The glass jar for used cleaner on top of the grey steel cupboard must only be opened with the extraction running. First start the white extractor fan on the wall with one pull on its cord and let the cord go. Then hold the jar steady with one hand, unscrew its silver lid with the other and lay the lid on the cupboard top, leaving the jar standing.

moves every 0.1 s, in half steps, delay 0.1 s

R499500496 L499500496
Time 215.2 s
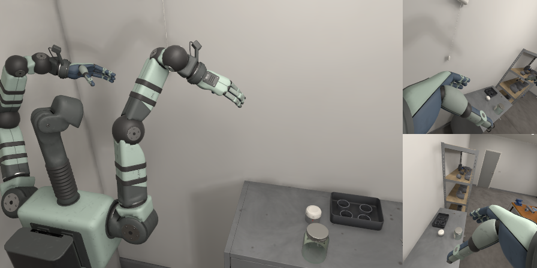C532 R512619499532580551583503444081t513490603i518589604m503590605r489590602e439632473 L410618535579539452452490413081t513510603i518411604m503411605r489410602e320647529

R510504498496502499500 L502496502507500503500t500498500i500501500m500501500r500502500
R526514498491504498500e511500502 L510492510516502509500t500493502i500504501m500502500r500504500e510476473
R547526500485506497500e516500497 L520490518528504516500t500498501i500503501m500503500r500503500e522460450
R567538497478510495500e516500500 L528486525542504521500t500498501m500501500r500501500e539450434
R580544499474510493500e519504510 L533484530548504524500i500502500m500503500r500502500e560452429
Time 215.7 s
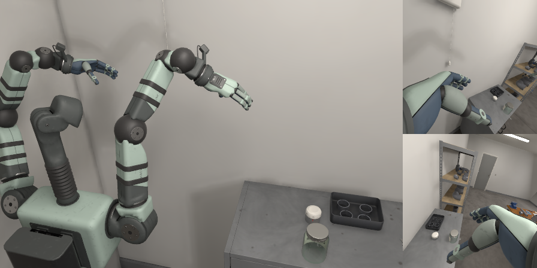C532 R519624499535584542580496441081t513490603i518589604m503590605r489590602e441632473 L412617539574553458451500413081t513507604i518414605m503413605r490413602e322642523

R580544501472510494500e526508525 L532484532548504524500t500496501i500503501m500501500r500504500e577460434
R579544503474512493500e536514535 L530484534548504524500t500487502i500507501m500503500e586472444
R577544504474510493500 L531484536548502524500t500498500i500502500m500503500
R572546502474508493500 L528486535548502524500t500500499m500501500r500502500
R570550501476508495500 L525486531551504526500t500494500i500502500m500504500r500503500
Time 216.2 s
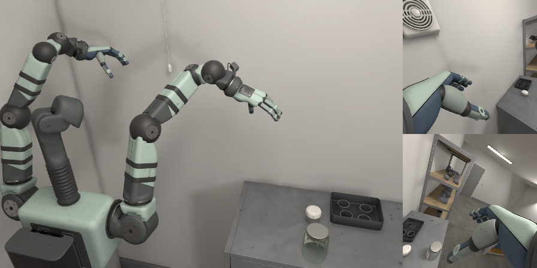C532 R540635499542589518574477437081t513490603i518589604m503590605r489590602e450634479 L420614549558580484445525420068t513498606i518420606m503416605r490417602e343633506

R566554500480506494500 L525486529549504526500t500503499i500499499m500502500r500502500
R560558501483502496500 L527488529548504524500t500500499i500502499m500505500r500502500
R555564500483500498500 L527490531548504524500t500501499i500502499m500505500r500503500
R553568500485498497500 L526492533548504524500t500491501i500504501m500503500r500505500
R549570501489496498500 L526500533548504524500t500499500i500502500r500501500
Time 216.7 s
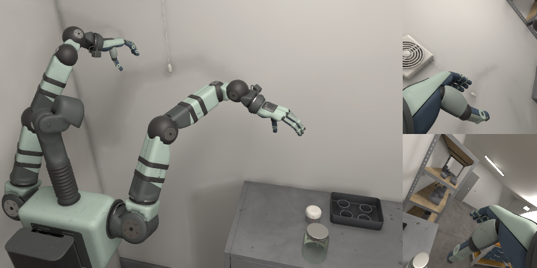C532 R559652499546589498570463440081t513490603i518589604m503590605r489590602e461640485 L428611559537590524433543440067t513500605i518421605m503421605r490420602e360636503

R548570502491494498500 L526508533548504522500i500501500r500502500
R545570500491494498500 L525520531548504522500t500493500i500506500m500503500r500503500
R543574499492494500500 L525530529548504524500t500501500i500501500m500502500r500502500
R540576495492494502500 L525542529548504524500t500498500i500504500m500505500r500504500
R535578492497496503500 L525550531548504524500t500498500m500501500r500504500
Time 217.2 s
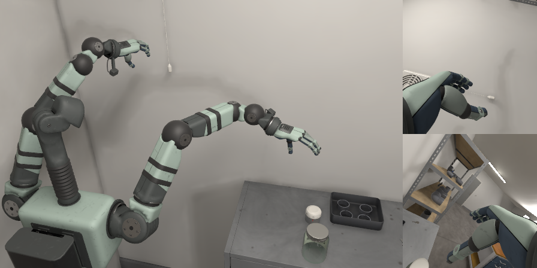C532 R573673499547588492573456447081t513490603i518589604m503590605r489590602e471644485 L437615570519576562420548465056t513494605i518426606m503424605r490425602e362636500

R528582488499496504500 L526554533548504524500t501487499i500508500m500504500r500504500
R523582483503496505500 L526554533548504524500t500501499i500502500e498500509
R514582479506498507500 L526554533549504526500t500500499i500503500m500505500r500503500e501506524
R507584474508500508500 L524554534549504526500t500497500i500503500m500501500r500504500e504510536
R502584473510500510500 L524556536548506524500t500485499i500508500m500503500e506516544
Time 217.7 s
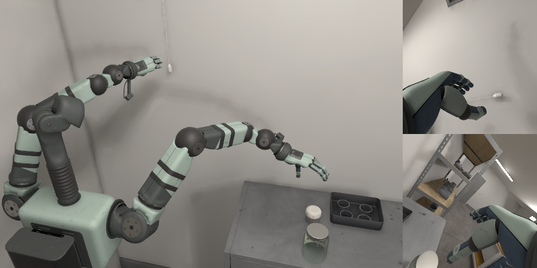C532 R582699495542591494577461449081t513490603i518589604m503590605r489590602e481649482 L445630582507539592407536492049t513491604i518431605m504429605r490430602e358634501

R500582473512498510500 L524556536548506524500t500499500i500501500r500501500e509522551
R500584473510498510500 L522556536548504524500t499500500i500501500m500505500r500503500e518524545
R502584473510500510500 L523554538548504524500t500502500i500501500m500502500r500501500e530524534
R505582474510500508500 L525552539548504524500t500499500m500503500r500504500e533528536
R505576478508500507500 L523548540544504523500t501500500i500501500m500501500e530534543
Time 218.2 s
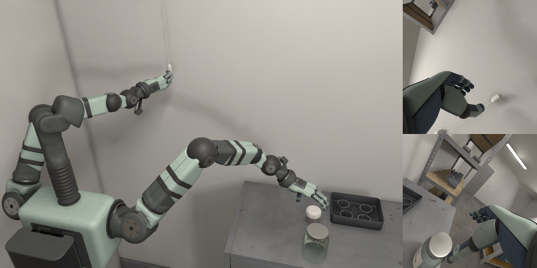C532 R583723489533594504580474447081t513490603i518589604m503590605r489590602e490653473 L453644593507495600401513508039t513485604i518436606m504433605r490434602e361639512

R505562487505500505500 L516532544533502517500t500494499i500503499m500503499e527534539
R507546496 L506510548519502510500t500499500i500501500m500502500
R504526499 L499500533509502504500t500498500i500502500m500501500
R500508498 L496498511t500502500i500499500m500501500
Lt500502500i500499500m500501500
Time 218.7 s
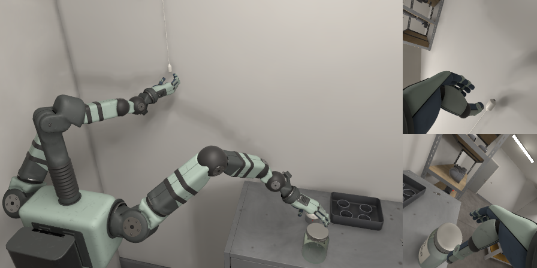C532 R585737487530595506581478446081t513490603i518589604m503590605r489590602e496660471 L457649604511474596401500511034t513483604i517438605m504435605r490436602e367647520

hold
hold
hold
R496498501 L496500501
R494496499 L492500502
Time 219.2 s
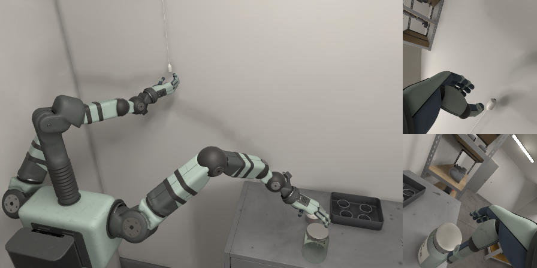C532 R585737486530595507581478446081t513490603i518589604m503590605r489590602e496660471 L458649603511474596401500511035t513484604i518437605m504436605r490436602e367647521

hold
hold
hold
L497498497
L496496501
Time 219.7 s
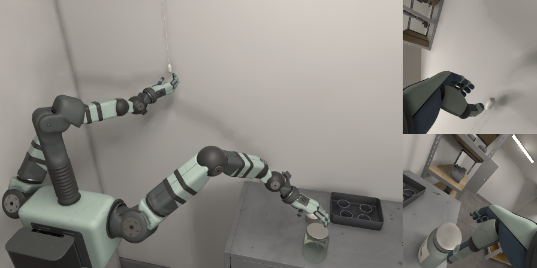C532 R585736486530595507581478446081t513490603i518589604m503590605r489590602e496660471 L457649603511474596401500511035t513484604i518437605m504436605r490436602e367647521

L494488511
L491480525
L492478537
L495478542
L498484537
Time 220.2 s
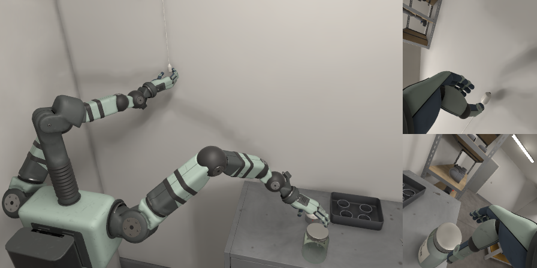C532 R585736486530595507581478446081t513490603i518589604m503590605r489590602e496660471 L456645610511474596401500511035t513484604i518437605m504436605r490436602e368649523

L498490529t500499500i500502500m500502500r500502500
L499492523t500497500m500501500
L498492517t501489499i500506499m500503500r500505500
L495496507t500498500i500502500r500503500
L496500499t500497500i500505500m500506500r500505500
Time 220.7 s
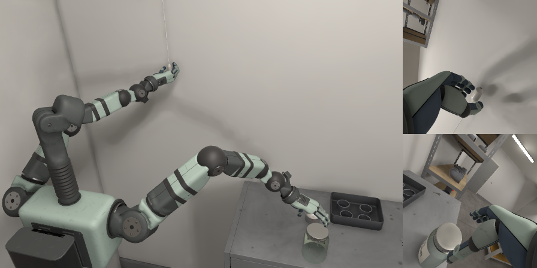C532 R585737487530595507581478446081t513490603i518589604m503590605r489590602e496660471 L457643618511474596401500511030t513481604i518440605m504438605r490439602e371655528

L495502497t499497501i500506501m500508501r500505500
Lt499492500i500504500m500507500r500505500
L495502497t500497500i500505500m500505500r500505500
L495502497t500496500i500504500m500504500r500505500
L495506497t501493498i500506499m500503499r500506500
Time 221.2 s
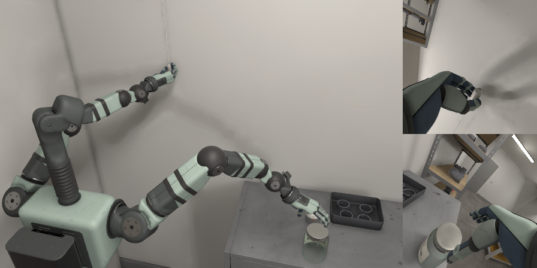C532 R585736486530595507581478446081t513490603i518589604m503590605r489590602e496660471 L457643618511474596401500512016t512475604i518446606m504447606r490447602e372656528

R498500498500500502500 L495512497t503479492i500512495m500506497
R502506500498500509500 L494516499t504471486i499517493m500508496
R510514500496500517500 L496516499t503476489i499514494m500507497
R521524502493500526500 L498512498t503478491i499516494m500508497r500502500
R525532503493500532500 L498508498t503479491
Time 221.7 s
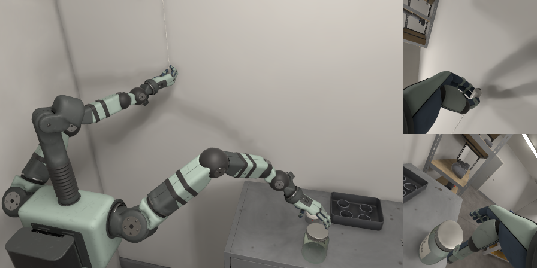C532 R586739487521598505583485446081t513490603i518589604m503590605r489590602e498662473 L457647618511474596401500512011t512471603i517447605m503448605r490452602e371656529

R523538501494500530500 L498506498t503481492i500515494
R515538501495500524500 Lt503487496i500510497m501505498
R506534499497500513500 Lt501496499i500503499m500501499r500499500
R500528500t500501500r500499500 L496504499t501500500i500499500m500499500
R496522499i500499500m500499500 L496500499t500500499r500498500
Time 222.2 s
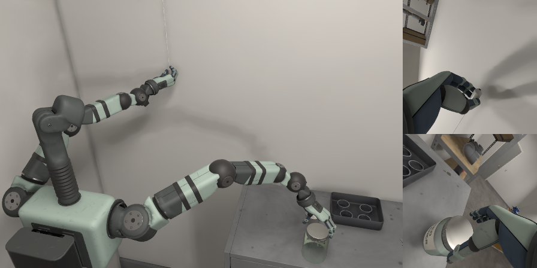C532 R591750487499600500584500446081t513490603i518589604m503590605r489590602e504679481 L457647618511474596401500512013t511473604i518447605m503448605r490453602e371656529

R496518499t500502501i500498501m500498500r500498500 L496496499i500499500m500499500r500498500
R496510499t500504501i500495501m500495500r500495500 L496494499t501500500i500499500m500499500r500498500
R496504499t500507501i500493501m500495500 L496494493t501501500i500498500m500498500r500497500
Rt500507501m500495500r500495500 L494496473t501506500i500495500m500494500r500493500
R497500497t500506500i500501500m500495500r500495500 L489500449t502504500i500498500m500497500r500495500e483468477
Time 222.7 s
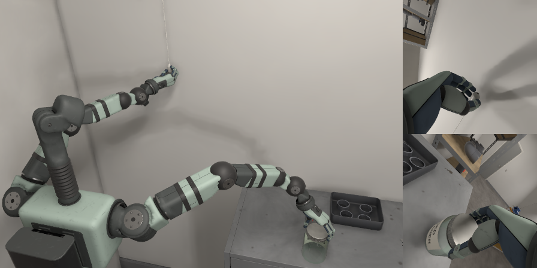C532 R591754487500600500584500446076t513496605i518583605m503585605r490585602e504681481 L457647617511474596401500512017t511475604i518445606m503445605r490450602e371655528

Rt500499500i500501500m500495500r500495500 L486506419t501506501i500496500m500496500r500491500e473456463
R495498497t500499500m500499500r500495500 L486512407t501502501i500498500m501499500r500495500e476456454
R495498497t500516501i500490501m500496500 L487512423t500505501i500495500m501496500r500493500e485468462
Rt501532499i500482501m500492500 L493510448t500507500i500493500m501493500r500492500e495484477
Rt502541496i499477501m500487500 L495506477t500510500i500490500m500490500r500490500e500496492
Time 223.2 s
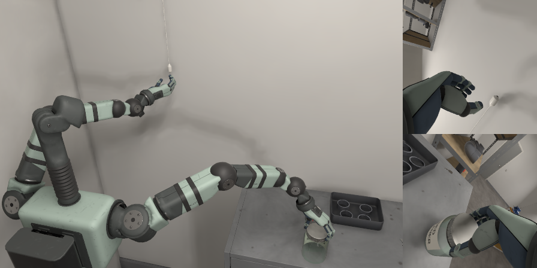C532 R591754486500600500584500446071t513498605i518582605m503582605r490578602e504682481 L455649597511474596401500512030t512481605i518439606m503440605r490439602e364644518

Lt500511500i500489500m500489500r500489500
Rt502538494i499476500m500485499r500494500 Lt500511500i500489500m500489500r500489500
Li500494500m500493500
hold
hold
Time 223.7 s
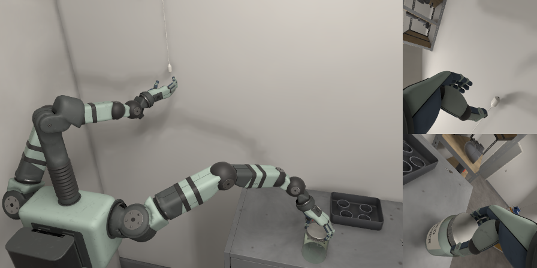C532 R591754487500600500584500446069t513500605i517581605m503581605r489576602e504682481 L454650596511474596401500511058t512496605i518425606m504425606r490424602e364643516

R495498497 L497498497
R495498495 L497498495
hold
hold
hold
Lt500501500i500498499
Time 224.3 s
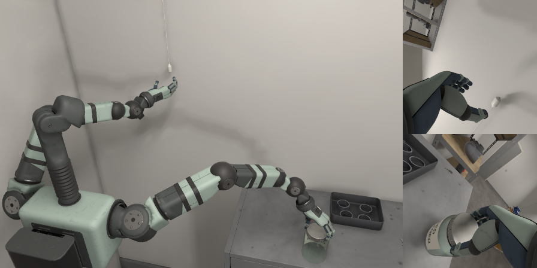C532 R591754487500600500584500446069t513500604i517581605m503581605r489576602e504681481 L455650595511474596401500511060t512496605i518425606m503425605r490424602e364642516

Lt500509500i500490498m500494499r500498500
Lt499520496i500478492m500484496r500489498
Lt500529488i500474489m500475491r500478493
Rt500539495m501487500r501495500 Lt499525486i500476487m500471487r500475491
Lt500516488i500485490r500477488
Lt501507493m500489493
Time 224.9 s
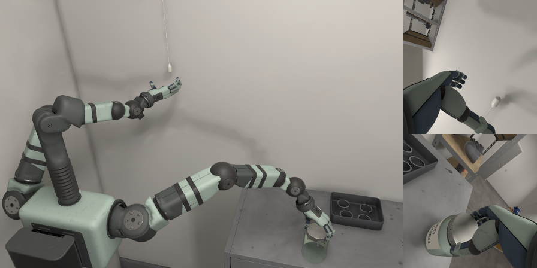C532 R591754486500600500584500446069t513500604i517581605m503581605r489576602e504681481 L455650595511474596401500511081t512524596i518398595m503400598r490404597e364642516

Li500497498r500492494
hold
R496488499 L497504495495500497500
R492468500 L497516488486500493500
R473458508500502500500 L496530482472500486500
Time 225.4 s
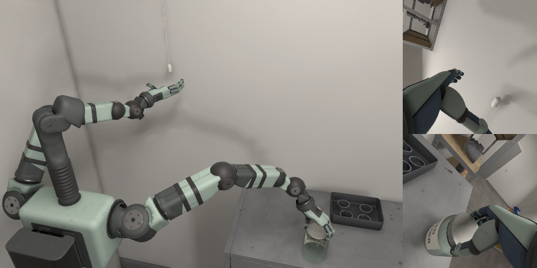C532 R591754486500600500584500446069t513500604i517581605m504581605r490576602e504681481 L455650595511475596401500511081t513531589i518390590m503390591r490390588e363642516

R440462524500508500500 L497544476458500479500
R415474533500512498500 L496554474452500476500
R406486539500512498500 L496556474450500476500
R406494539500512500500 L498558474450500476500
R408496539500512502500 L500556473450498476500
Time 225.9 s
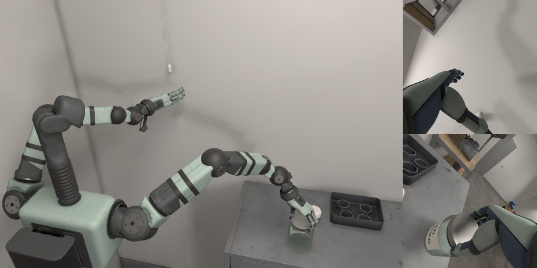C532 R575747494501600500580499440069t512500604i517581605m504581605r490576602e497667482 L455664590510512599403523507081t513531589i518390590m503390591r490389588e361643520

R408498537500512502500 L502558471450500476500e492520537
R408498537500512500500 L500556473449500474500
R406494539500512500500 L497558476449500474500
R406494539500512500500 L495558477450500476500
R408496537500512500500 L497558476450500476500
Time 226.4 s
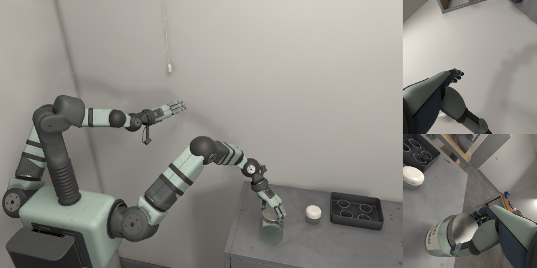C532 R550747505500600500573500431069t512500604i517581605m504581605r490576602e489659487 L456682582517554582411544490081t513531589i518390590m503390591r490389588e357648529

R410498536498510502500 L499560476449500474500
R408498539498510502500 L499560476449500474500
R408498539500510500500 L499560476450500476500
R408496539500510500500 L497562478450500476500
R408496537500510500500 L497562478449500474500e476560548
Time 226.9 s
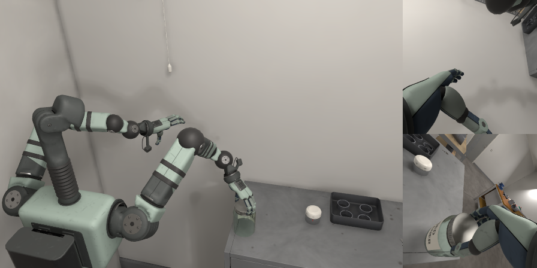C532 R525747517500600500565500424069t512500604i517581605m504581605r490576602e479656495 L457700575533581548422552465081t513531589i518390590m503390591r490389588e352657539

R408498537500510502500e449498538 L495562479451500474500e474566549
R408496539500510502500e443500539 L497564476451502474500e475568543
R416498535500508500500e452506535 L497564476450502476500e478572538
R430506528500506500500 L497564478450500476500
R451514519500506500500 L499564478449500474500
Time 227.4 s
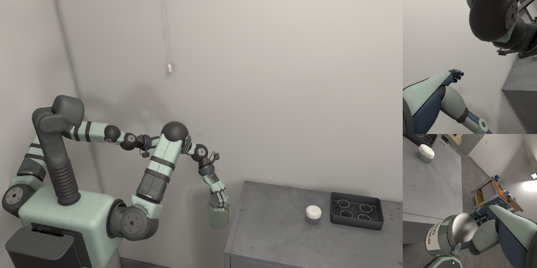C532 R503747528500600500559500419069t512500604i517581605m504581605r490576602e467656504 L458717569552585510433547443081t513531589i518390590m503390591r490389588e346674551

R472520510t502539495i500477500m499487499 L499568476449500474500
R488522503 L499568476450500476500
R496520499 L499568476452500476500
R497514497 L499568476451500474500
L501570475449500474500e490606500
